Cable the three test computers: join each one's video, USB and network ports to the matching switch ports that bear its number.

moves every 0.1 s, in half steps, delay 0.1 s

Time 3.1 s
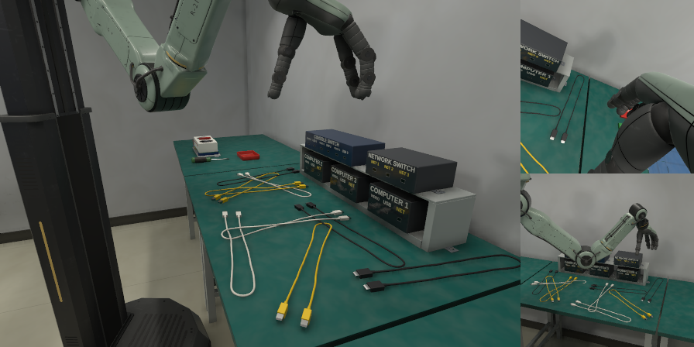C517 R526503379500600500600500497115t519487648i527625649m505626650r484626645e449502419

hold
B500500497
B500500491
B500500481
B500500471
R497500497 B500500463
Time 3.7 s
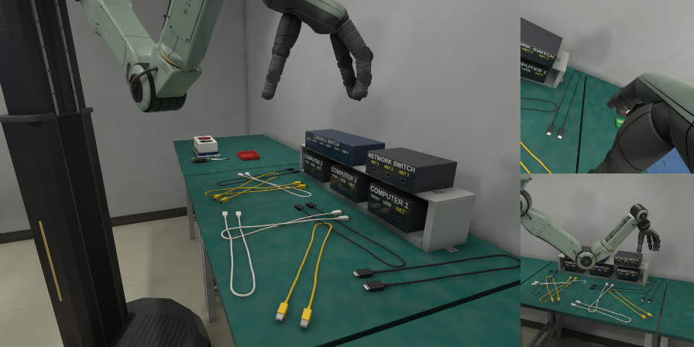C517 R523503373500600500600500493115t519487648i527625649m505626650r484626645e448502417

B500500456
B500500449
B500500444
R498500499 B500500441
B500500438
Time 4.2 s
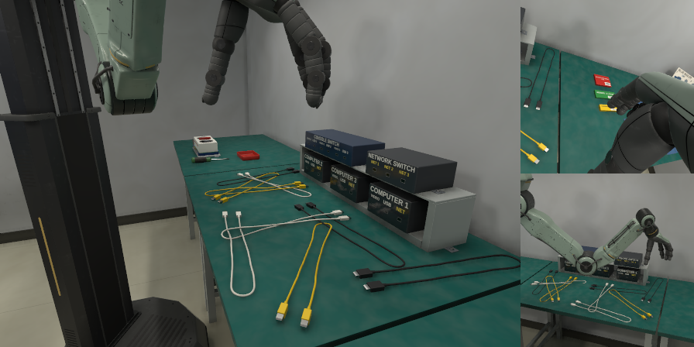C517 R501503346500600500597500474115t519487648i527625649m505626650r484626645e437502405

B500500437
B500500437
R500498500 B500500439
B500500442
B500500446
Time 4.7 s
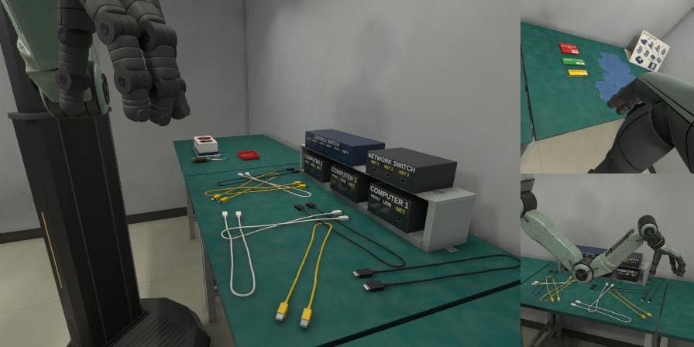C517 R466503320500600500588500452115t519487648i527625649m505626650r484626645e418502392

B500500452
B500500460
B500500468
R504500501 B500500476
B500500485
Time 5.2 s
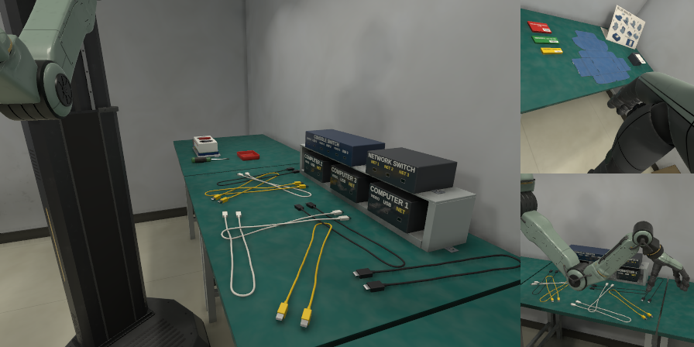C517 R441503307500600500579500438115t519487648i527625649m505626650r484626645e404502386

R504500501 B501500494
R503500503 B508500499
B521500501
B534500501
B544500500
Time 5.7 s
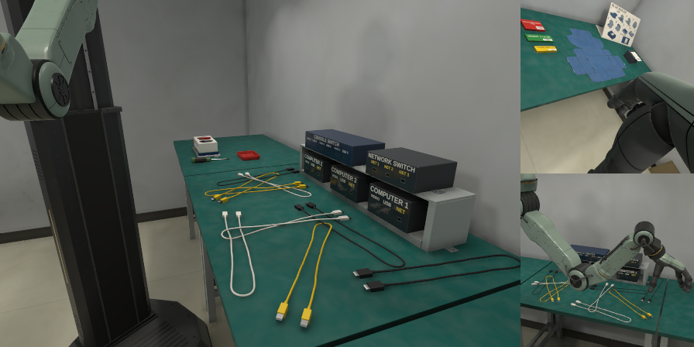C517 R442502303501600500578499437115t519487648i527625649m505626650r484626645e405502383

B548500500
B546500500
B538500500
B526500500
B512500500
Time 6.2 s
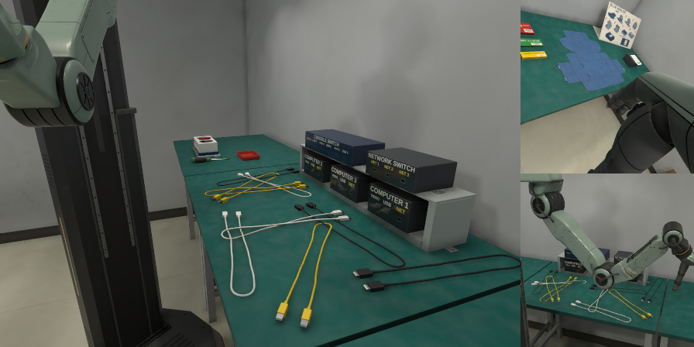C517 R462503287500600500578500437115t519487648i527625649m505626650r484626645e424502367

B502500503
B499500510
B500500520
B500500528
R509504499 B500500536
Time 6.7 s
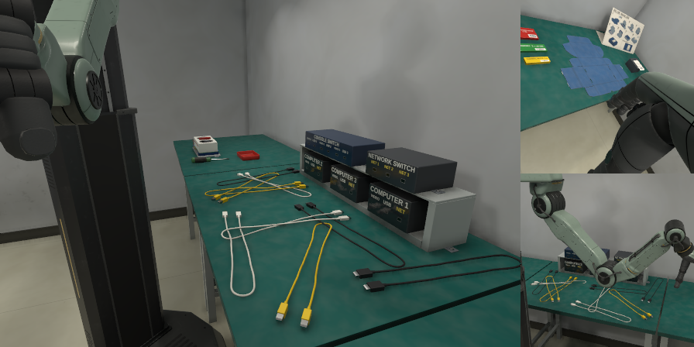C517 R469502289500600500580500440115t519487648i527625649m505626650r484626645e428502366

B500500542
B500500548
R499496502 B500500553
B500500558
B500500562
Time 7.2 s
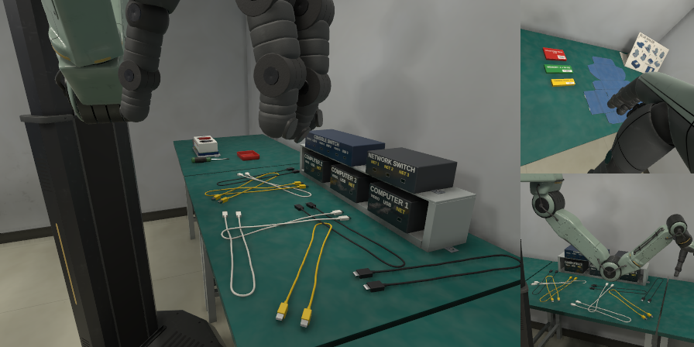C517 R498502305500600500590500456115t519487648i527625649m505626650r484626645e443502373

B500500564
R501500503 B500500565
B500500564
B500500563
B500500561
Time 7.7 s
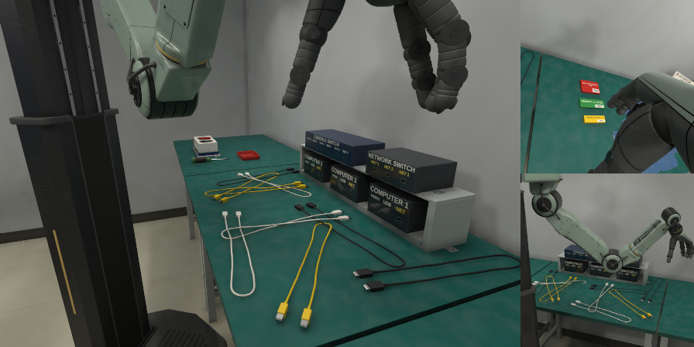C517 R532503334500600500598500479115t519487648i527625649m505626650r484626645e462502386

B500500558
R498500499 B500500553
B500500548
B500500542
B500500534
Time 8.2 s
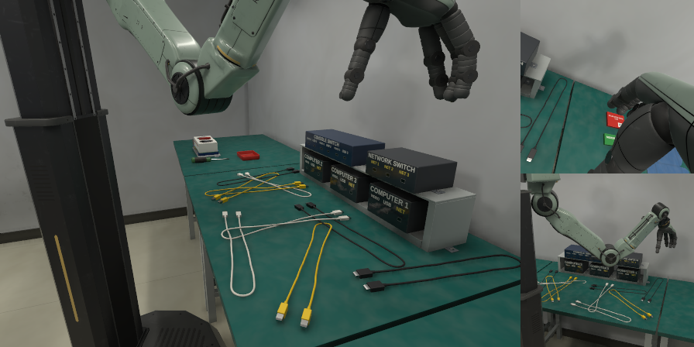C517 R554503364500600500600500500115t519487648i527625649m505626650r484626645e475502401

R499500497 B500500526
B500500519
B500500511
R499498497
hold
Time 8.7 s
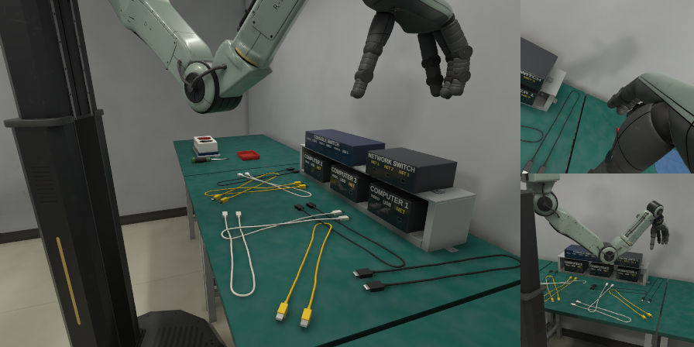C517 R560503376500600500600500508115t519487648i527625649m505626650r484626645e479502408

hold
hold
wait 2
Ri499500500m500494500r500499500
Ri496500500m500466495r500479501
Ri494500500m501437471r500444487
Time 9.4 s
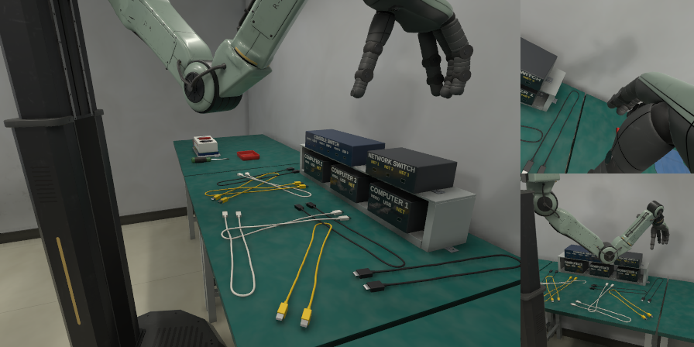C517 R560503376500600500600500508115t519487648i527625649m505624650r484626645e479502408

Ri494500499m502442450r502428452
Rm503468450r503452441
Rm502490471r502483457
Rr501498483
Rm500499497r500499492
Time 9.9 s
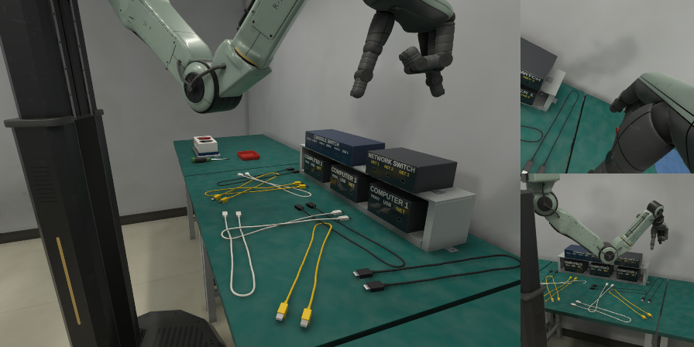C517 R560503376500600500600500508081t520487647i520620650m508553593r486549588e479502408

R499500502t500501500i499500500r500500495
R498508518502504501500t500504501i500497500
R494518540504508501500t500507501i500494500
R489532566504512499500t500510501i500491500
R485544586506516500500t500511500i500491499
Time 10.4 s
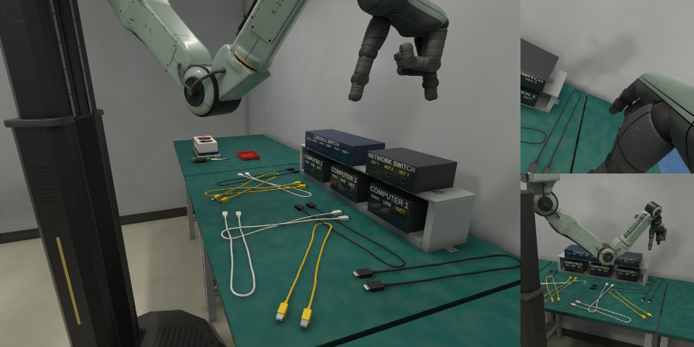C517 R559505380500600502600500505074t520491648i520616650m508552590r486548580e478504411

R485550594508518501500t500511500i500490500
R483550594510518502500t500510500i500490496
R483552592510518502500t500509499i500490490
R484552590509518499500t500509493i501491485
R484554590509518499500t501511485i502492485
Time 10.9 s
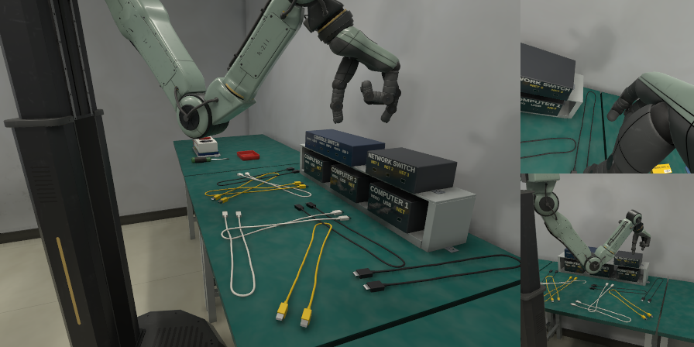C517 R555518405500600509599501488047t520508649i520597645m508552590r486548580e468519429

R484552590509518499500t502510482i502491491
R485554593509518499500t502508487i502491496
R484554590509518499500t501508494i501490499
R484556590507516498500t500510498i501495500
R484556590507516498500t500508500i501495500
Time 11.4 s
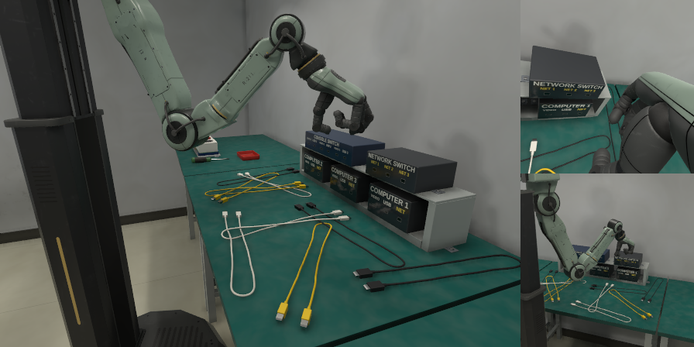C517 R551533431504599517595501470024t522525629i523582630m508552590r486548580e453530445

R484554590509518499500t500506500i500496500
R484554590510518497500t500501500i500497500
R485556588508518496500t500501500
R485556588508516496500t500502500
R484556590508516496500t500500499i500498500
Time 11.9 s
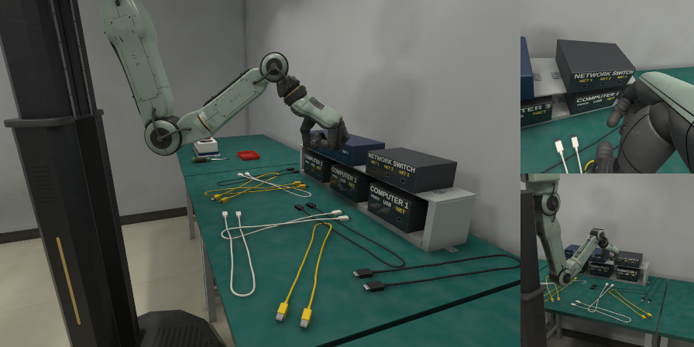C517 R547548456509597522589502454013t522533629i523577630m508552590r486548580e437534455

R485558588508518496500t501504498i501494498m500500497r500501498
R485558588508518495500t500502500i500499500m500500499r500501500
R485558588508518495500t500503500i500498499r500500499
R483558587508518496500t500500501i500503501m500500502r500499501
R483558587508516496500
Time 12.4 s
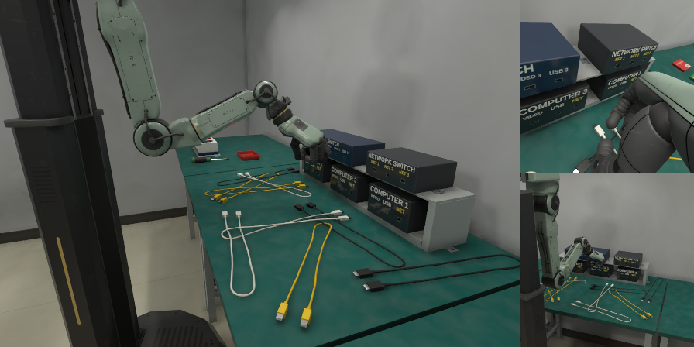C517 R543564482518595526580502440008t522536628i524574630m508552588r486549579e427536457

R485558588508516495500r500500501
R485558588508518495500
R485558588508518495500
R486560584506516496500
R488554574506514496500
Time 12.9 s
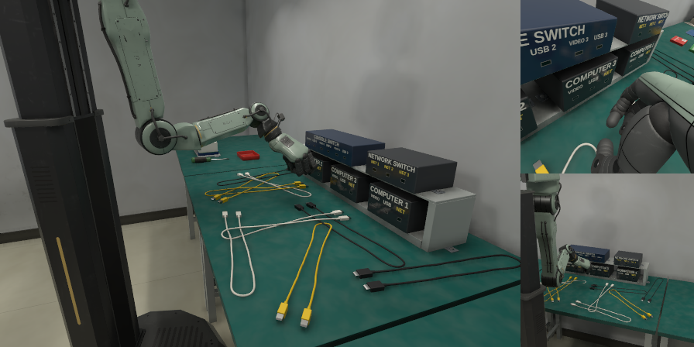C517 R539581506527592529568502427009t523536629i524576630m508552590r486548580e428535461

R490544562505512498500
R492532544505508498500
R493524530503506499500
R496514516
hold
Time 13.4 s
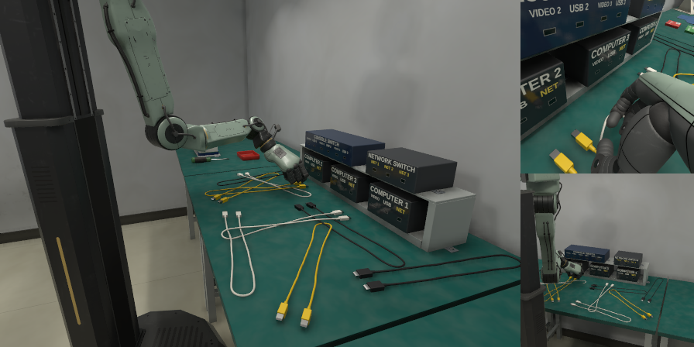C517 R536592522533590528560503420009t523536629i524576630m508552590r486548580e433534469

R500498500502500501500
hold
R500500500t500499500i500501500
R507506505500498500500
R515510512500494500500
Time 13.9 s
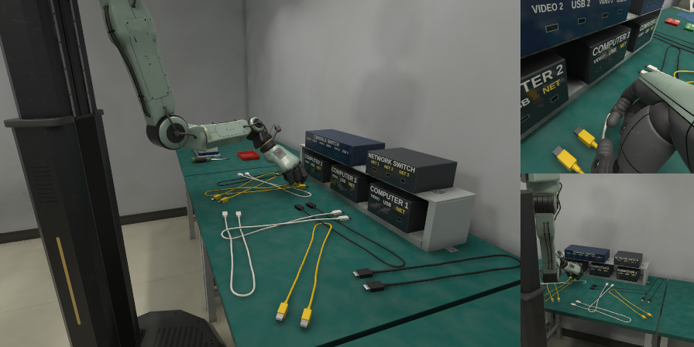C517 R536593522533590529560504420009t523536629i524577630m508552590r486548580e434534469

R524518517499492502500
R527526519499490502500
R522528515499492502500
R512528509500496500500
R505524504500498500500
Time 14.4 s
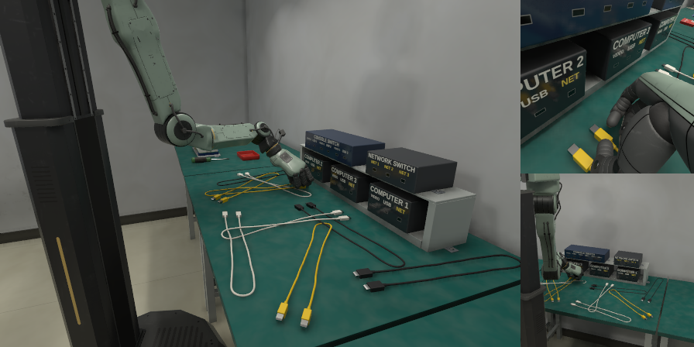C517 R542599527529591531566504425010t522535629i524577631m508552590r486548580e439532473

R500518500
Ri499500500
R500504500
hold
hold
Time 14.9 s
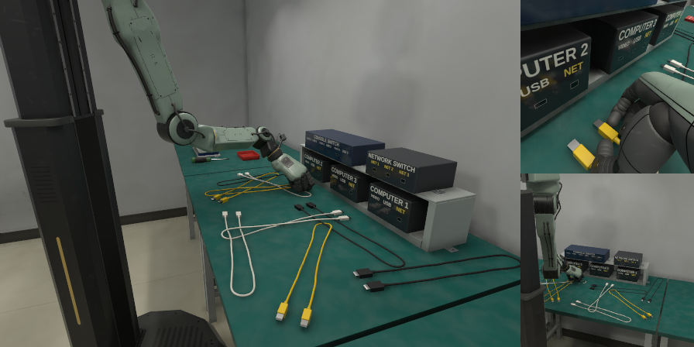C517 R542602527529591531566504425010t522536628i523577630m508552590r486548580e440532474

hold
R500504500
R500506500t499499501
hold
hold
Ri500501501
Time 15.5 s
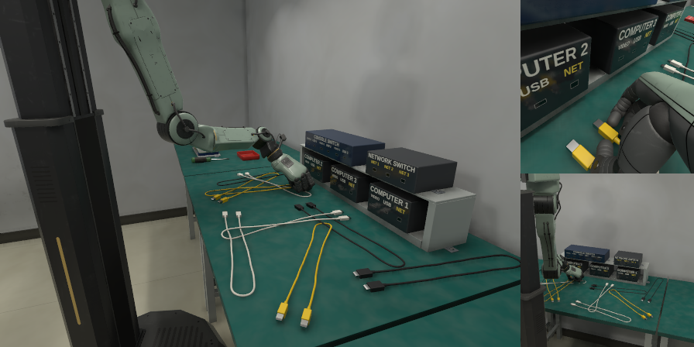C517 R542602527529590531566504425010t522535629i523577630m508552590r486548580e440532474

Rt500501500i500500501
Rt500505500i500496501
hold
Ri501495500
Ri501495500
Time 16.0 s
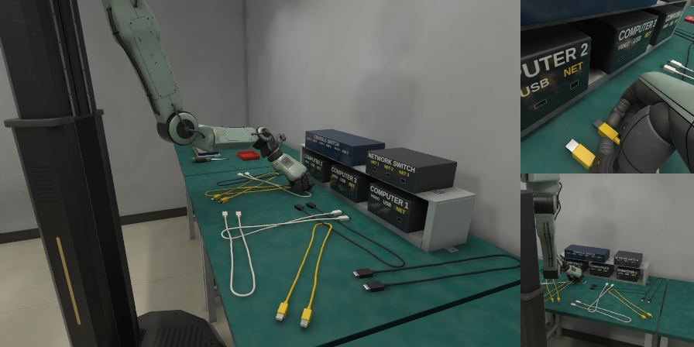C517 R542602527529590531566504425006t522538629i524574631m508552590r486548580e440532474

Rt500497499i500499500
Rt501507496i501492496m500500498r500500498
Rt502518491i503483490m500499496r500500496
Rt503526486i505477485
Ri505478486m500500496r500500496
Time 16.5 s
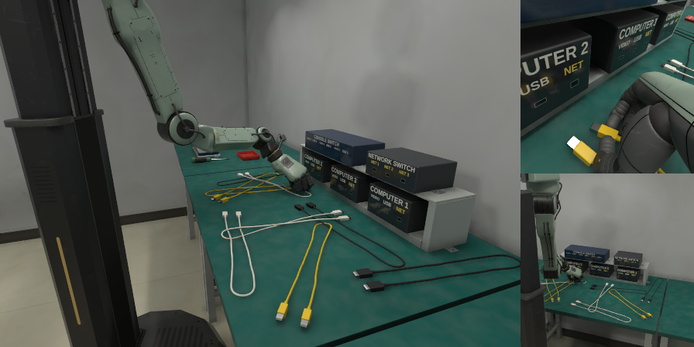C517 R542603527529591531566504425001t522541627i525569629m508552587r486548577e440532474

Rt504524486m500500496r500500497
Rt504525486i505477486m500500496r500500497
Rm500500496r500501497
Ri505476485m500500496r500501497
R500504500t504526485m500500496r500501497
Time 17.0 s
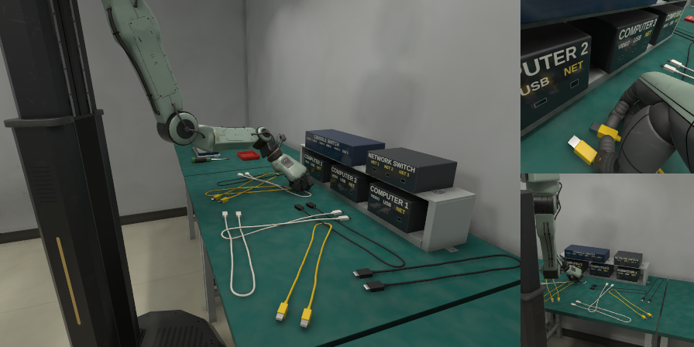C517 R542603527529591531566504425000t522541628i524569630m508552581r486549572e440532474

hold
Rt504527484i505475483m500501498r500501497
R500502500t504526485i505476484
R498486499t503524487i504478486m500502499r500502498
R497466497t503523488i504479487
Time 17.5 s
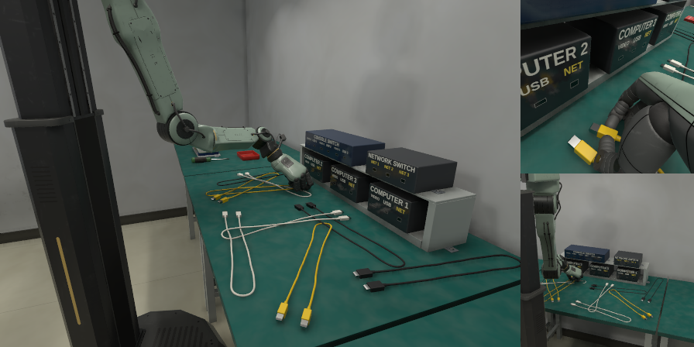C517 R542602527529591531566504425000t522541628i525569630m508553577r486551568e440532474

R495454496499510497500t503521489i504480488m500501499
R497452497499524496500t503517491i503483490m500501499
R500462500499530496500t503518491
R501476503499532496500t503519490i504481489
R501486503499534497500t503520489i504481488
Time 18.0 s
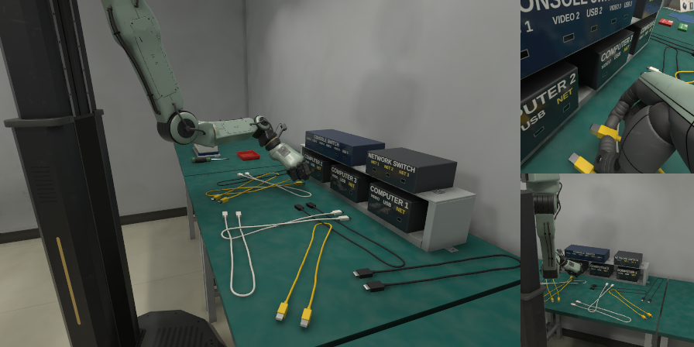C517 R542591526537590525552502415001t522542629i524569631m508555575r486552567e440532475

R504488501499532497500
R515496506499526497500t503519490i504482489
R528504510499518497500t503517492i503484491
R534508512498510499500t503517491
R530510511t503513494i503487493
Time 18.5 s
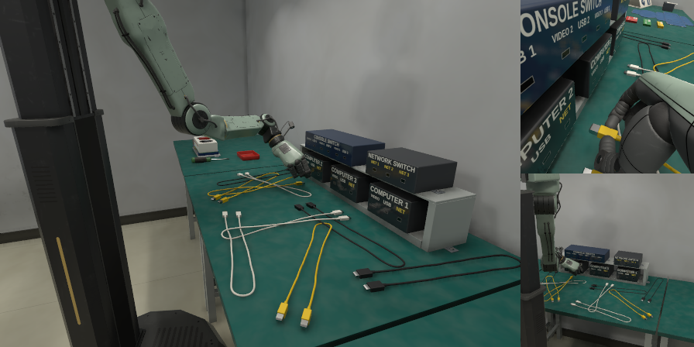C517 R546590527544589514530500405001t521542629i524569631m508555575r486552567e448527486

R517506506t502511495i502489494
R504502499
Rt502509496i501490495
hold
hold
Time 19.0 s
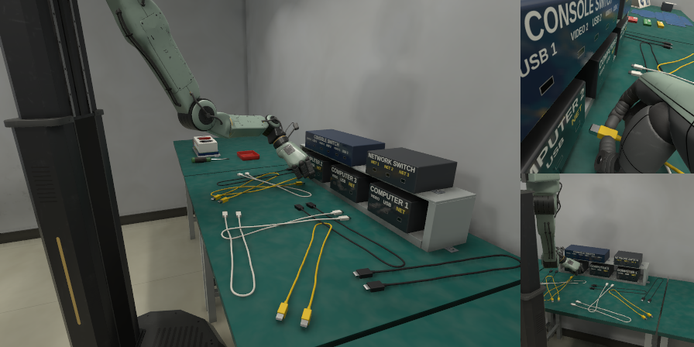C517 R549591528544589514529500404001t521541629i524569631m508555575r486552567e453524489

hold
R499500502
hold
hold
hold
R509500503497498501500
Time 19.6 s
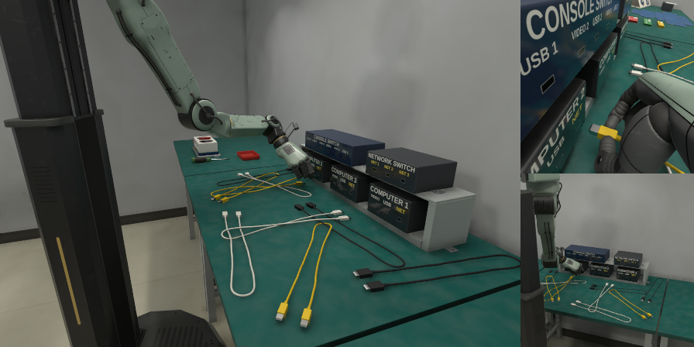C517 R549592529544589514530500404001t521541629i524569631m508555575r486552567e453524489

R515498506496496501500
R515498506496496501500
R511500504
R509498503
R510500502
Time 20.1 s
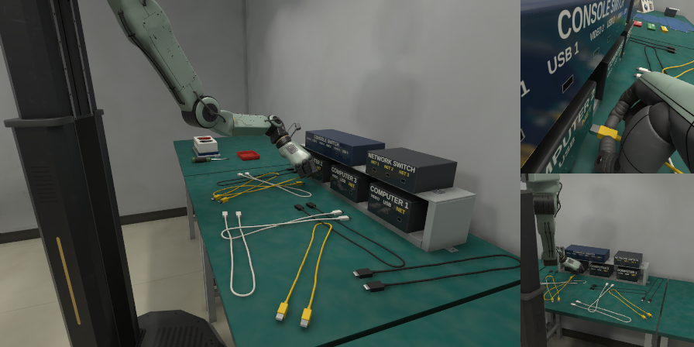C517 R552592530543589512532498405001t521541629i524569631m508555575r486552567e455522492

R510500502
R509498503
R507498505500504500500
R505498504500508500500t503510495m500499500
R505498504t503512494i502488493
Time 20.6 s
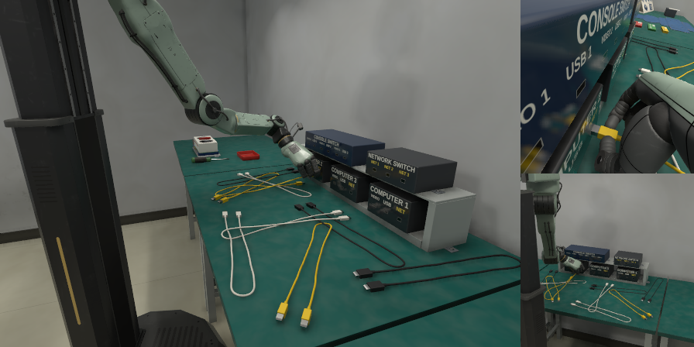C517 R554591530543589511531497405001t521541629i524569631m508555575r486552567e458520494

R505498504500502500500t504514494i503486492
Rt504516493i503484491
R504498501t504518492i503483490
Rt504518491i501481488
Ri499480487
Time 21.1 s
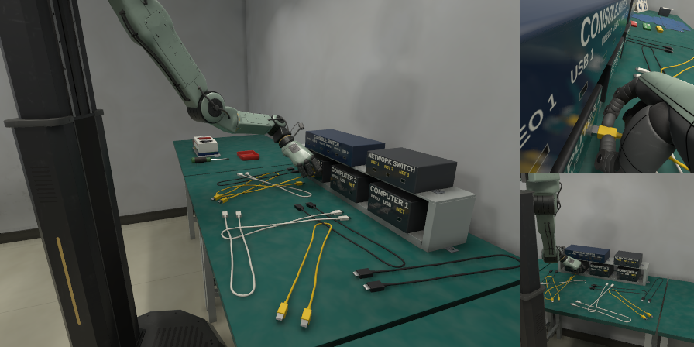C517 R554591530544589510528497404000t521543628i530569632m508554575r486552567e459519495

Ri501480487
Rt506518490
hold
Rt506522488i505478485
R504500501t506526485i505475482
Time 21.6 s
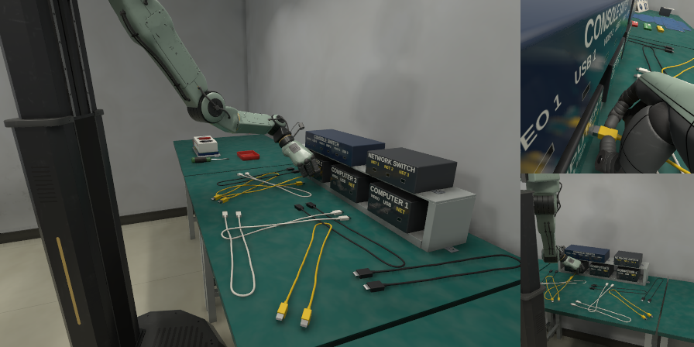C517 R555591531544589510528497404000t521542629i525569632m508554575r486552567e459519495

R506500502t507526484i506474481
R509500503
R513500505
R517498506
R521498508
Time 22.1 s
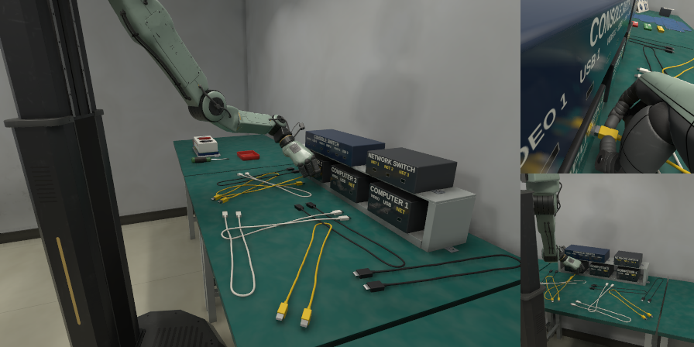C517 R555592531544589510528497404000t521542629i524569631m508554575r486552567e460518496

R524498509
R523498508
R518496509t506526484i506474482
hold
hold
